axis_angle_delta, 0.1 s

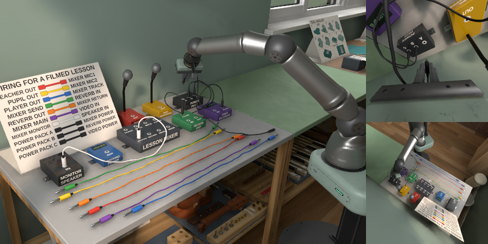R 501 -563 145, 2 -60 -80, 100 -2 4, 11. Base. Camera 994 938 687, -28 -86 -43, -95 30 3

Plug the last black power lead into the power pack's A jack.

position: 0.0 -0.1 -4.3; rotation: -0.76 0.44 0.48 4.2; gripper: 0.0
base: 0.0 0.0 0.0
